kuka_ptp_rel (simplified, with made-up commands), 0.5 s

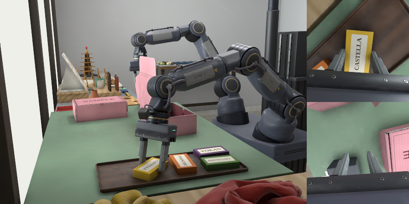R joints 8 22 7 75 -18 83 -80, 497 -302 150, 0 9 -100, 98 -18 -2, 40. L joints 2 54 -12 46 -19 65 33, 687 351 26, 22 16 -96, 60 -80 0, 56. Torso joints 351. Base. Camera 952 1089 377, -34 -92 -21, -94 35 -2

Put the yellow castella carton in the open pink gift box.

L: PTP_REL {A1 -1.53, A2 -2.32, A3 0.07, A4 -5.44, A5 0.32, A6 7.96, A7 -1.57}
L: GRIP(52.7)
